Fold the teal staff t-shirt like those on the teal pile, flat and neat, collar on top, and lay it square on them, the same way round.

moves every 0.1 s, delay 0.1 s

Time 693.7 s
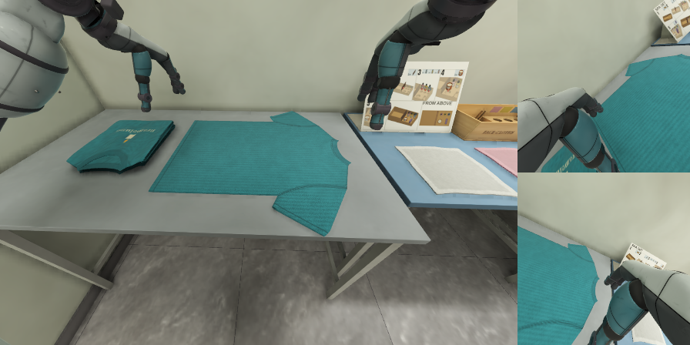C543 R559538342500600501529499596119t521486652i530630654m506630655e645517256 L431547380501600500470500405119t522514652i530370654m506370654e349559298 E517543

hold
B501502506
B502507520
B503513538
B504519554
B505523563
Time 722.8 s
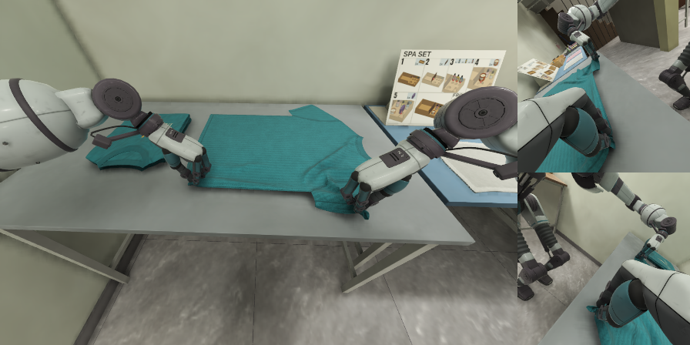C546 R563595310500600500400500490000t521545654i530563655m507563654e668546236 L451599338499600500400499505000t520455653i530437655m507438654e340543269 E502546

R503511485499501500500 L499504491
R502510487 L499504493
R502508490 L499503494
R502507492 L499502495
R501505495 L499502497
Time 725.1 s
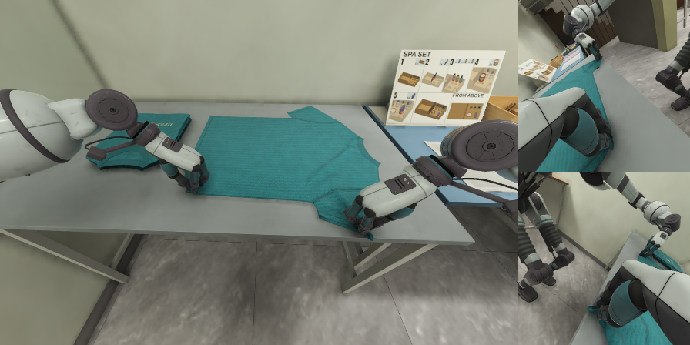C546 R565602302500600500400500491000t521545654i530563655m507563654e669545229 L451601333499600500400499505000t520455653i530437655m507438654e338543266 E502546

Rt501486499i500524501m499522501 L497502500t501516500i499477500m499478501
Rt500475500i500526500m500527501 L496501500t501525501i499471501m499473501
Rt500470501i500527498m500523500 L496500500t501528501i498475499m500481500
Rt500485500i500520497m500518499 L497500501t500513500i499485499m500488500
Rt500496500i500513498m500513500 L497500501t500505500i500494499
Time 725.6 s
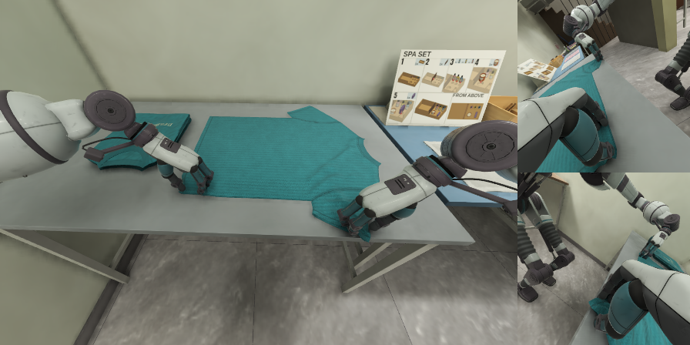C546 R565602302500600500400500491044t521525653i530589655m506590654e669545229 L449602333500600500400500505044t522476654i530411655m506411654e338543265 E502546

Rt500501500i500501500m500508500 L497500500t500499500i501499500
Ri500495501 L497500500
R500501500i500494501m500500501 L497500500i500501500
Rm500498501 L496500501
Rm500496501 L496501500
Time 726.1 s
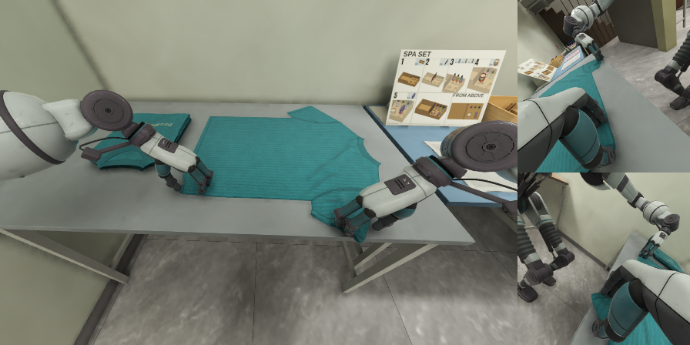C546 R565602302500600500400500491057t521521653i530595654m506601654e669545229 L448602333500600500400500505053t522479653i530405655m506406655e337543264 E502546

R500502500m500496501 L497502500
Rm500495500 L497503500
L497503501
Rm500496500 L496502501
L497502500500499500500
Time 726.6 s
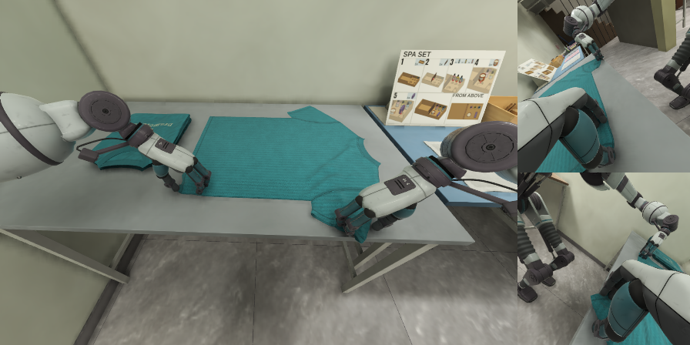C546 R565602302500600500400500491054t521521653i530594654m506596654e669545229 L446602333500600500400500505053t522479653i530405655m506405654e337543263 E502546

Rm500498501 L498502500
hold
Li500501500
hold
L500503500
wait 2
R501499500 L500500500
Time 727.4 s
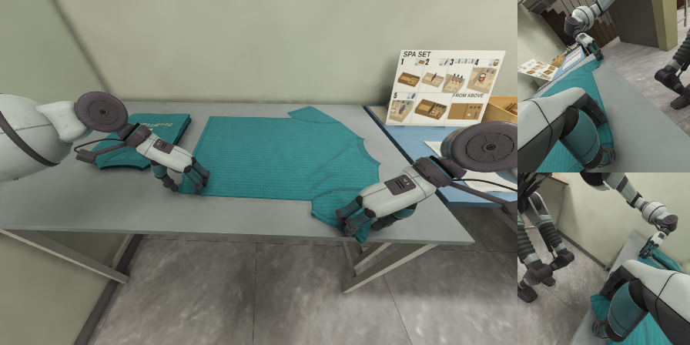C546 R565602302500600500400500491052t521521653i530594654m506594654e669545229 L445602333500600501400500504053t522479653i530406655m506406654e336543262 E502546

R501496500 L500497500
R500494501 L500494500m499501500
R500493500m500501500 L500493500m500501500
R500495500
hold
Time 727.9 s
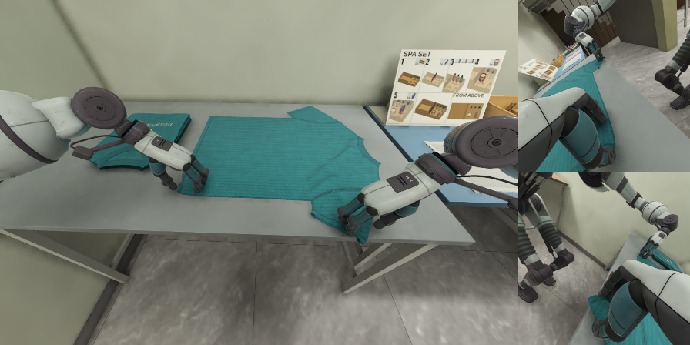C546 R565599301500600500400500491052t521521653i530594654m506594655e669545229 L445600333500600500400500504052t522479653i530406655m506406654e336543262 E502546

hold
Lm500499500
Rt500501500i500499500m500497499 L500499500t500498500i500502500m500502500
R499499499501501501500t500505500i500496500m500494499 L500498500t500495500i500505500m500505500
R498499499t500508501i500492501m500495500 L501497499t500492500
R498499499t500510500i500491500m500496500 L500497499500501499500t499496500i500505500m500505500
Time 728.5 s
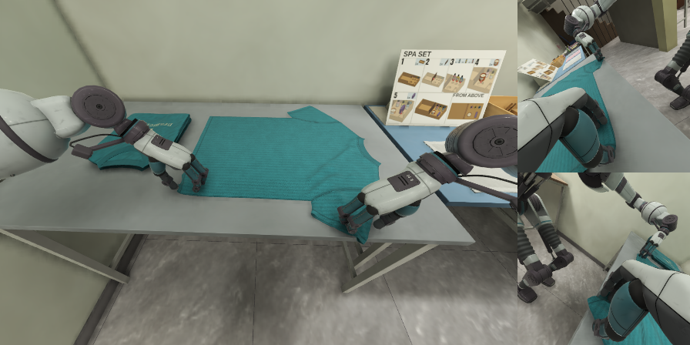C546 R564599301500600500400500492046t522524653i530592654m506590654e669544228 L445599333500600500400500504046t522475653i530410655m506409654e336543262 E502546

Rt500504500i500496500m500496500 L500499498t499496500i500505500m500505500
R499500499t500500499m500499500 L499500498t500497500i500505500m500505500
R499500499t500506498i500495499m500498499 Lt500496500
R499500499t499500500i500499500m500499500 L500499499i500502500
R499500500t500500501i500499500 L500500499t501490498i500507499m500504499
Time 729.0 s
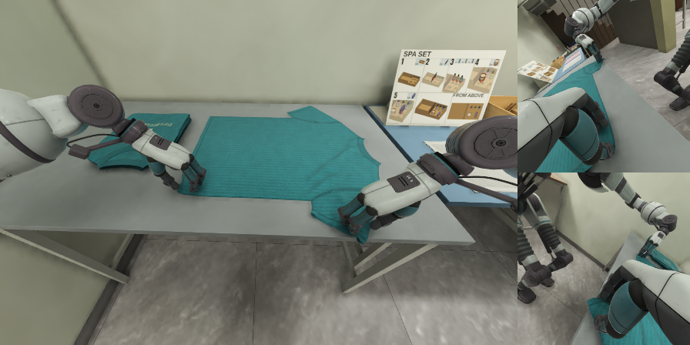C546 R564599301499600501400499492031t521533652i529583654m506586654e669544228 L445599332501600500400501505032t521469653i530417655m506416654e336543261 E502546

R499502500t501510498i500493498m500496499 L500502499t500499500i500501500m500501500
R499505500t500500501i501500500m500499500 L500505499i500498500m500499500
R500506499t500502500i500499500m500499500 L500506500
R500506500t499495501i500504501m500500501 L500506500
Ri500502501 L500504500
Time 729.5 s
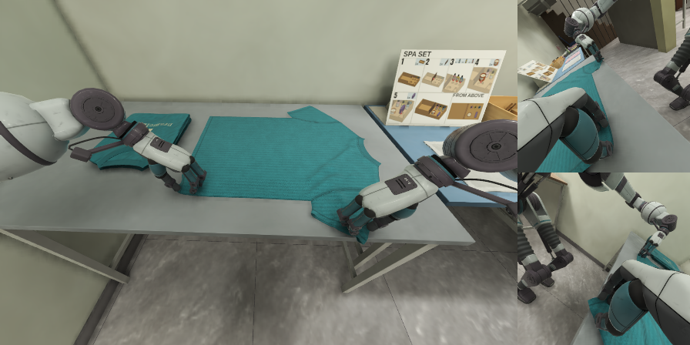C546 R563601301499600501400499492028t521534653i530582654m506584654e669545228 L445601332501600500400501505031t521467653i530417654m506416654e336543261 E502546

L500502500499500501500
hold
L500500500500500500500
hold
hold
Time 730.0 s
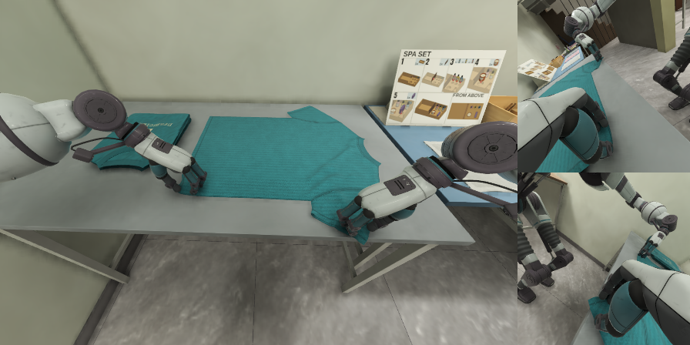C546 R563601301499600501400499492031t521532653i530584655m506584654e669545228 L445601332500600500400500505031t521467653i530416654m506416654e336544261 E502546

hold
R500502500 L500501500
L500502500
R500503500 L500503500
R500503500 L500503500
L500503500
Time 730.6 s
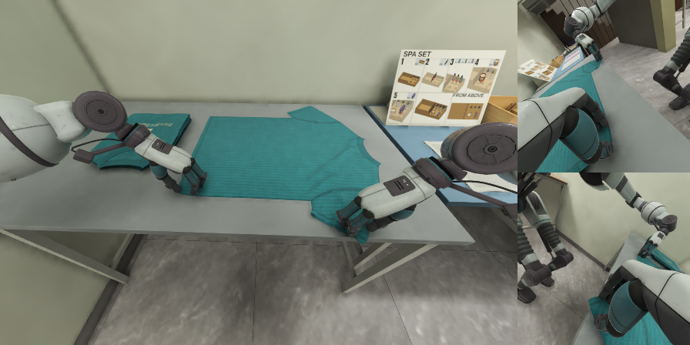C546 R563602301499600501400499492031t521532653i530583655m506584654e669545228 L445602332500600500400500505031t521467653i530416654m506416654e336544261 E502546

Ri500501500 L500503500
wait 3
Rt500503500i500498500m500497500 Lt500496500i500503500m500503500
R500503500t500505500i500496500m500495500 Lt500495500i500504500m500504500
Rm500495500 Li500504500m500504500
Rt500504500i500496500m500495500 Lt500495500i500504500m500504500
